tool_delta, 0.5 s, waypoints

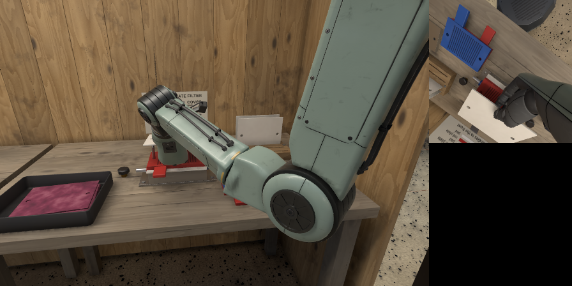R -112 280 701, -9 20 98, 7 98 -20, 0, tips 19 47 148, 27 64 150, 5 64 149, -16 65 144. Base. Camera 1261, 0 37 93, 100 0 0

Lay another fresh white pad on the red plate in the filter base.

R499518503498501501500t505535483i499478490m501491496r500498499 B500500500
